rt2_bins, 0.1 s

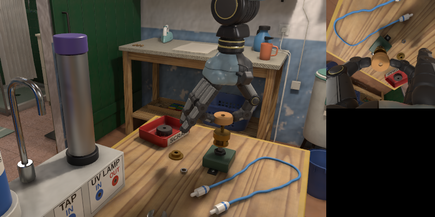R 700 1 129, 0 1 -100, 26 97 0, 44, tips 0 -35 158, 30 108 171, 0 32 160, -30 94 177. Camera 165 416 429, 84 -39 -38, -41 -91 2

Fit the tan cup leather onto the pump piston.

0 128 128 126 128 128 128 205 128 128 128 128 128 128 128 128 128 128 128 128
